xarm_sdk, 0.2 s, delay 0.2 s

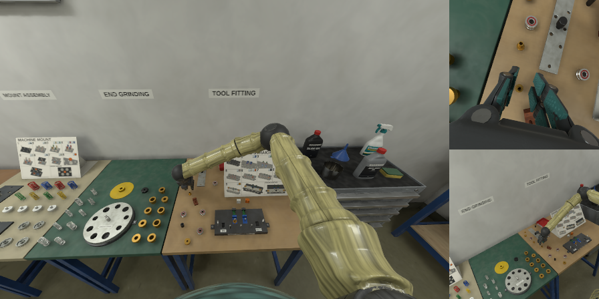R 817 2 952, 41 -11 -91, -26 -96 0, 31. Base. Head -17 36. Camera 134 -27 1698, 78 -24 -58, -29 -96 0
arm.set_servo_cartesian([817.2, 1.5, 951.9, -179.8, -24.9, -15.3])
arm.set_gripper_position(236)
base.move(0.0, 0.0, 0.0)
head.move(-17.1, 35.6)

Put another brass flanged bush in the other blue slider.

arm.set_servo_cartesian([817.3, 1.8, 946.6, -179.9, -25.2, -15.2])
base.move(-0.1, 0.0, 0.0)
head.move(-17.0, 35.6)
